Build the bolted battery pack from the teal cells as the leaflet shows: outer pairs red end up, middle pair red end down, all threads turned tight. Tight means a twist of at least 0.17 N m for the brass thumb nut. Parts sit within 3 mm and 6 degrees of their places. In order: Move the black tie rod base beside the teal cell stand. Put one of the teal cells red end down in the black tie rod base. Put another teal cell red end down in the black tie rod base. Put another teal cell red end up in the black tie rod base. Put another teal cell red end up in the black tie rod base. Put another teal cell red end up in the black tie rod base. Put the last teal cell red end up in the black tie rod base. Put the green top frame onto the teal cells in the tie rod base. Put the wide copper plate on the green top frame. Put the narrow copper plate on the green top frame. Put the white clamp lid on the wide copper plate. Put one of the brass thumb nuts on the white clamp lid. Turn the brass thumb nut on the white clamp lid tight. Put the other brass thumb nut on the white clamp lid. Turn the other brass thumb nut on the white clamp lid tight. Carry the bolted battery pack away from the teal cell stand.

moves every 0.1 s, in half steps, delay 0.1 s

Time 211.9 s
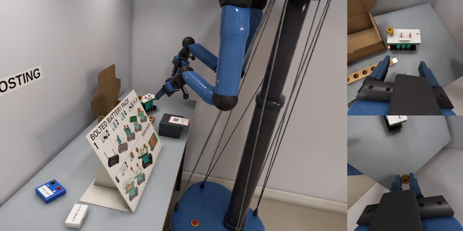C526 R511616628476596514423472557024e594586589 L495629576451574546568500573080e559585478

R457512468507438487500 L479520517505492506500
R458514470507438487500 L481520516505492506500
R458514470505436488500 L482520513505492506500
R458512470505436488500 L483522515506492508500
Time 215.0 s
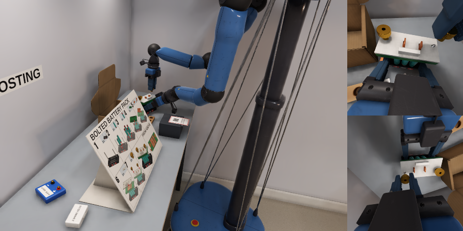C526 R478630604500600500455500411024e558576593 L477652590434561544555500584080e549586497

L490502507
hold
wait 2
R500500500 L500498500500500500478
R500502500
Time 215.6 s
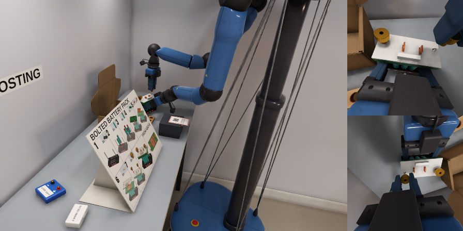C526 R478630604500600500455500411024e558576593 L475652591434561544555500584080e548586499

R499506503 L500500500
R499508503
R499506503
hold
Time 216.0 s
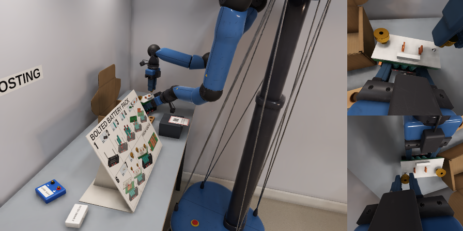C526 R478631605500600500455500411024e557576593 L475652591434561544555500584063e548586499

R500500500
hold
L500500500500500500506
R500500500
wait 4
R500500500
R500504500
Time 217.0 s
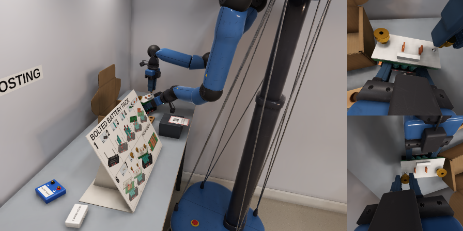C526 R478632605500600500455500411024e557576593 L475652591434561544555500584062e548586499

R502508499
R501510497
R499510498
R500510500
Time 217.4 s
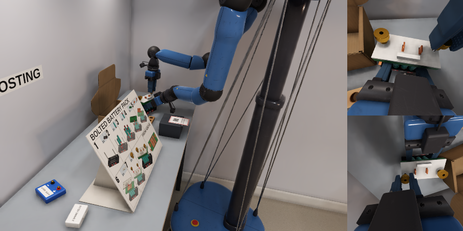C526 R478634605500600500455500411024e557576593 L475652591434561544555500584062e548586499

R500508500
R500508500
hold
R500498500
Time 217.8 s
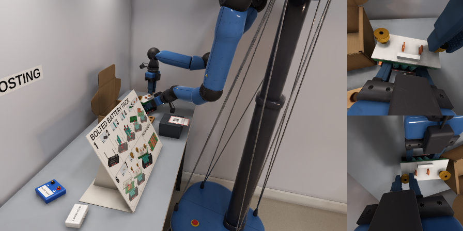C526 R478635605500600500455500411023e557576593 L475652591434561544555500584062e548586499

hold
hold
hold
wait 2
R499500498500546500500
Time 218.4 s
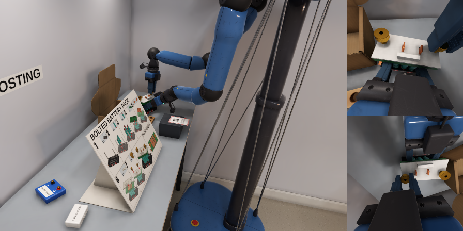C526 R478635605500600500455500411023e557576593 L475652591434561544555500584062e548586499

R499500498500594500500
R499500498500612500500
R499500498500614500500
R499500498500612500500
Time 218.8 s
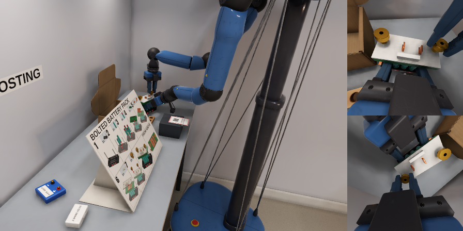C526 R478635605500600500409500458023e557576593 L475652591434561543555500584062e548586499

R499500498500612500500
R499500498500614500500
R499500498500614500500
R499500498498612501500
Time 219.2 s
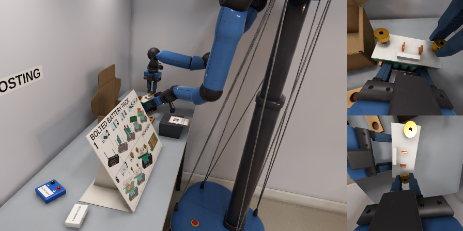C526 R478635605500600500409500541023e557576593 L475652591434561543555500584062e548586499

R499500498498612501500
R499500498500614500500
R499500498500614500500
R497500499500612500500
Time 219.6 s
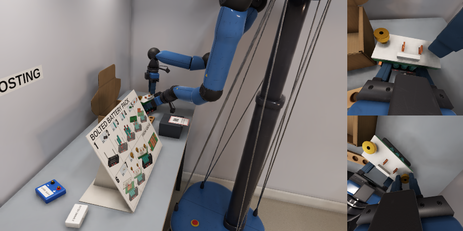C526 R478635605500600500471500596023e558576593 L475652591434561543555500584062e548586499

R497500499500612500500
R497500499500614500500
R499500498500614500500
R499500498500612500500
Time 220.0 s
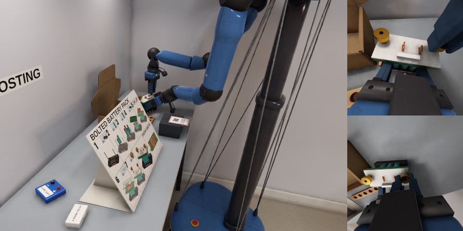C526 R478635605500600500554500584023e557576593 L475652591434561543555500584062e548586500

R499500498500612500500
R499500498500614500500
R499500498500614500500
R499500498500612500500
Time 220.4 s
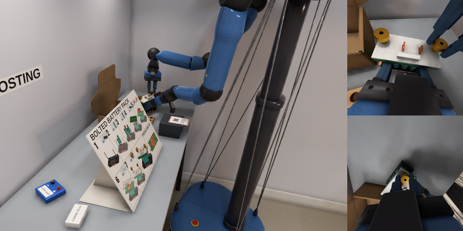C526 R478636605500600500597500525023e557576593 L475652591434561543555500584062e548586499

R500500500500612500500
R500500500500612500500
R500500500500612500500
R500500500500614500500
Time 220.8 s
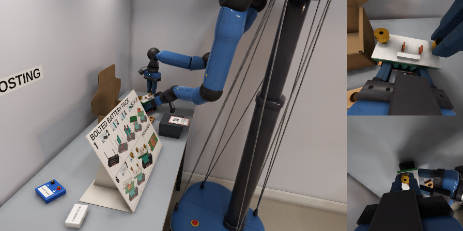C526 R478636605500600500576500435023e557576593 L475652591434561543555500584062e548586499

R499500498500606500500
R499500498500566500500
hold
R499500498500504500500
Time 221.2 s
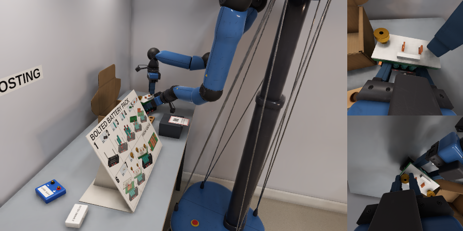C526 R478636605500600500525500403023e557576593 L475652591434561543555500584062e548586499

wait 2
R499500498500498500510
R499500498500498500508
R499500498500500500500
hold
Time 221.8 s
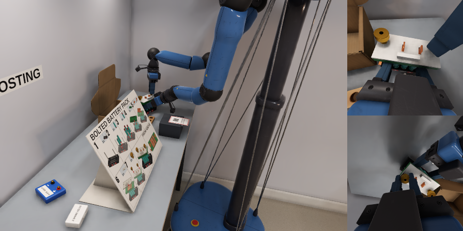C526 R478636605500600500525500403023e557576593 L475652591434561543555500584062e548586499

R500500500
hold
R501500502500492500500
R500500500500452500500
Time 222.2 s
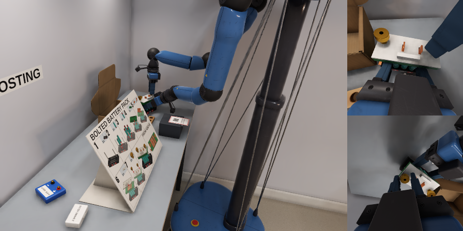C526 R478636605500600500524500403031e557576593 L475652591434561544555500584062e548586499

R500500500500410500500
R500498500500392500500
R500498500500390500500
R502500499500388500500
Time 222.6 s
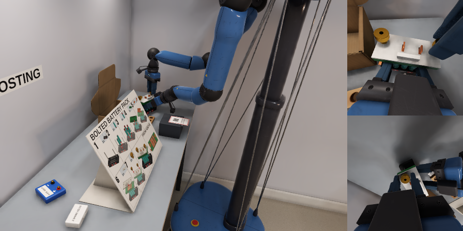C526 R478636605500600500572500431031e557576593 L475652591434561544555500584062e548586499

R502500499500388500500
R500500500500390500500
R500500500500390500500
R500500500500388500500
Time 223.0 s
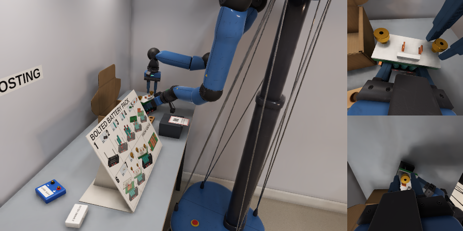C526 R478636605500600500600500508031e558576593 L475652591434561544555500584062e548586499

R500500500500388500500
R500500500500388500500
R500500500500390500500
R500500500500390500500
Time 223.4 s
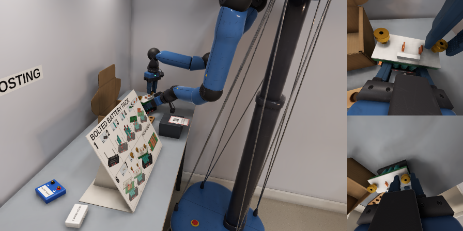C526 R478636605499600500560500580031e558576593 L475652591434561544555500584062e548586499

R500498500500388500500
R500498500500388500500
R500500500500388500500
R500500500500388500500
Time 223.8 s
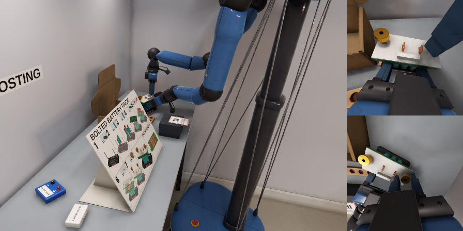C526 R478636605499600500480500598031e558576593 L475652591434561544555500584062e548586499

R500500500500390500500
R500500500500390500500
R500500500500388500500
R500498500500388500500
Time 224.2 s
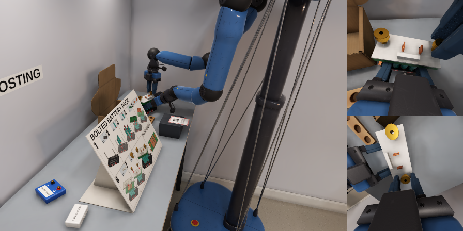C526 R478636605500600499414500550031e557576593 L475652591434561544555500584062e548586499

R500498500500388500500
R500500500501388502500
R500500500501388502500
R500500500500390500500
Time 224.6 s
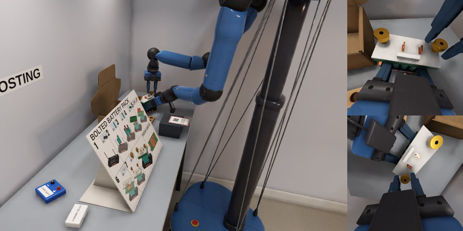C526 R478636605500600500405500468031e557576593 L475652591434561544555500584062e548586499

R500500500500398500500
R500500500500436500500
R500500500500476500500
hold
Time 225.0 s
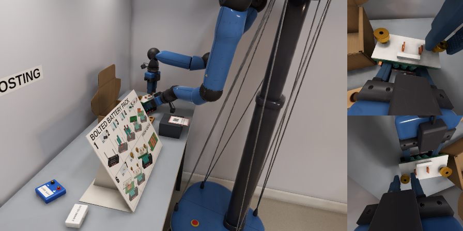C526 R478636605500600500447500415031e557576593 L475652591434561544555500584062e548586499

hold
R500498500500502500490
hold
R500500500500500500500
hold
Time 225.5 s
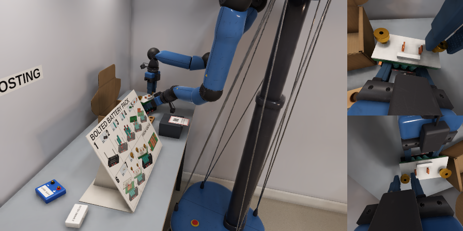C526 R478636605500600500449500414031e557576593 L475652591434561544555500584062e548586499

hold
hold
R499500498500508500500
R499500498500546500500
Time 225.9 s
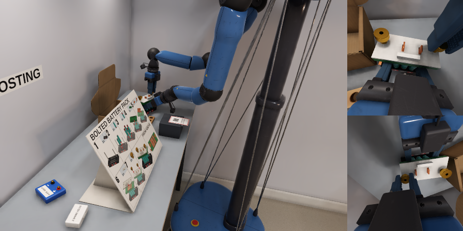C526 R478636605500600500449500414023e557576593 L475652591434561544555500584062e548586499

R499500498500588500500
R499500498500608500500
R499500498500612500500
R499500498500614500500
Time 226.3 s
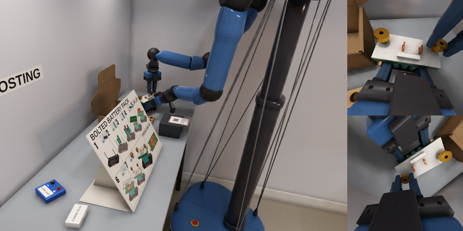C526 R478636605500600500412500453023e557576593 L475652591434561543555500584062e548586499

R499500498500614500500
R499500498500612500500
R499500498500612500500
R499500498500612500500
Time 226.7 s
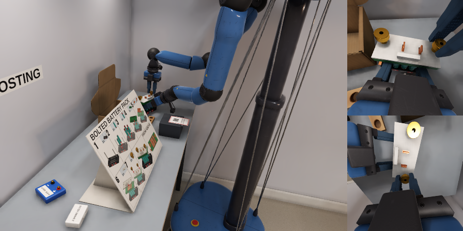C526 R478636605500600500407500535023e557576593 L475652591434561543555500584062e548586499

R499500498500614500500
R499500498500614500500
R499500498500612500500
R499500498500612500500
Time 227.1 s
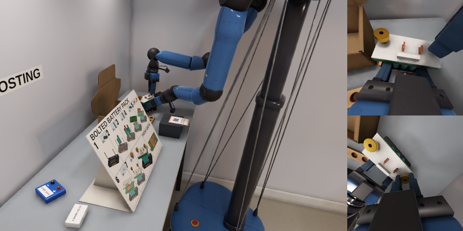C526 R478636605500600500465500594023e557576593 L475652591434561543555500584062e548586499

R499500498500612500500
R499500498500612500500
R499500498500612500500
R499500498500614500500
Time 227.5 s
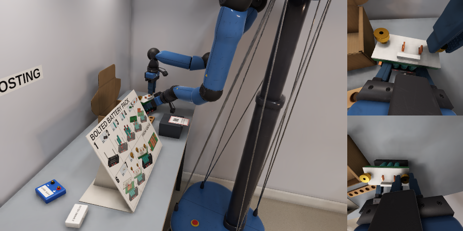C526 R478636605500600500546500589023e557576593 L475652591434561543555500584062e548586499

R499500498500612500500
R499500498500612500500
R499500498500612500500
R499500498500612500500
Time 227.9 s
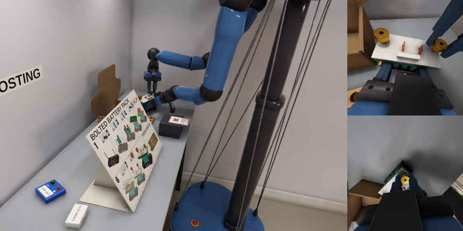C526 R478636605500600500597500523023e557576593 L475652591434561543555500584062e548586499

R499500498500612500500
R499500498500612500500
R499500498500612500500
R499500498500612500500
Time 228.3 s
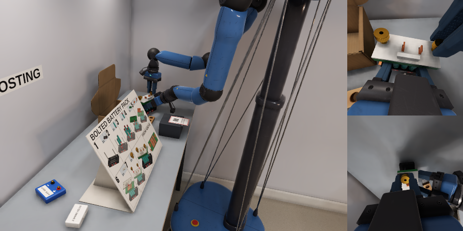C526 R478636605500600500582500443023e557576593 L475652591434561543555500584062e548586499

R499500498500604500500
R499500498500566500500
hold
hold
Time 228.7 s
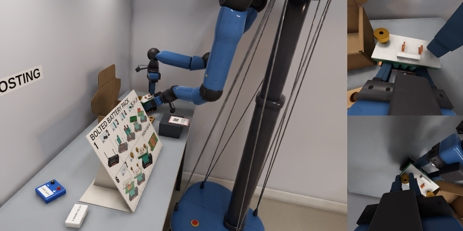C526 R478636605500600500526500403023e557576593 L475652591434561543555500584062e548586499

hold
R499500498500500500508
hold
hold
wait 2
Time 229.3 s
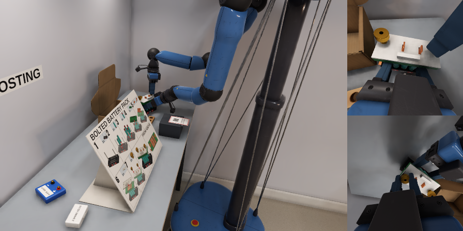C526 R478636605500600500524500403029e557576593 L475652591434561543555500584062e548586499

hold
R500500500500474500500
R500500500500430500500
R500500500500400500500
